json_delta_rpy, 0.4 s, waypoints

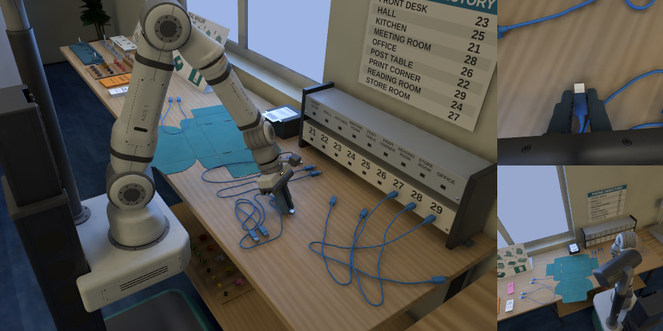R 432 -174 17, 19 -39 -90, -90 -44 0, 17. Base. Camera -147 -878 745, 45 71 -55, 84 -54 0

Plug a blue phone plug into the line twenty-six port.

{"arm": {"position": {"x": -2.4, "y": 4.4, "z": -1.1}, "grip": 0.26}, "base": {"forward": -0.1, "left": 0.0, "turn_left": 0.0}}
